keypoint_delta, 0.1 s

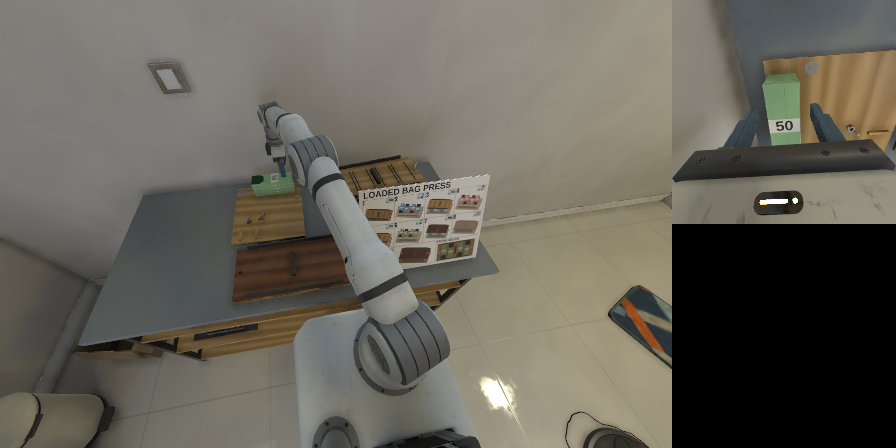R -216 628 755, 1 100 0, 18 -1 -98, 67. Base. Head -10 53. Camera 755, 0 80 60, 100 0 0

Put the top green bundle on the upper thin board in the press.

R489520501498500500497501500 B500500500
